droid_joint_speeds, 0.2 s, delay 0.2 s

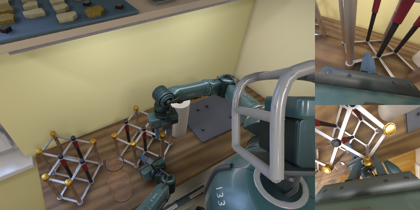R joints 72 48 -67 114 -97 103 102, 414 -197 186, 0 0 -100, -64 -77 0, 36. L joints 54 1 -107 79 -26 -62 -75, 494 -144 26, 88 -39 -29, -40 -92 1, 0. Torso joints 326. Base. Camera 123 308 906, 38 -62 -69, -85 -52 -1

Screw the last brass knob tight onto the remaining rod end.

[0.10, 0.03, -0.15, 0.02, 0.02, -0.09, -2.08, 0.67, -0.01, 0.00, 0.00, -0.02, -0.01, 0.01, 0.01, 1.00, 0.005, 0.000, 0.000, 0.00]
